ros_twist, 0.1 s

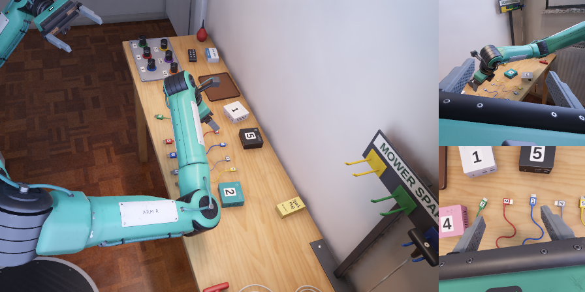R 728 -323 109, 44 -32 -84, -57 -82 1, 86. L 584 20 376, -14 -99 -7, -95 15 -28, 110. Camera -81 -633 967, 63 20 -75, 43 -90 12

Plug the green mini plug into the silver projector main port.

right_twist: {linear: {x: 0.117, y: 0.038, z: -0.017}, angular: {x: -0.05, y: -0.06, z: -0.73}}
right_gripper: {position: 0.086}
left_twist: {linear: {x: 0.000, y: 0.000, z: 0.000}, angular: {x: 0.00, y: 0.00, z: 0.00}}
left_gripper: {position: 0.110}
